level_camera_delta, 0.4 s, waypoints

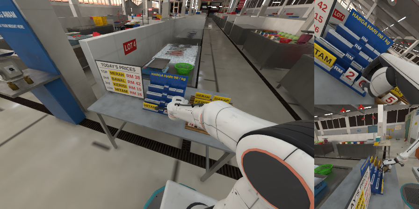R 138 574 578, 9 95 30, 29 -32 90, 13, tips 21 50 176, 34 84 178, 9 85 177, -14 61 79, -31 60 72. Base. Head 20 42. Camera 637, 0 67 75, 100 0 0

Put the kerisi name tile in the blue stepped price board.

R541464510495501501505t501496500i500502500m500502500r501498507l500498506 B500500500 E499500
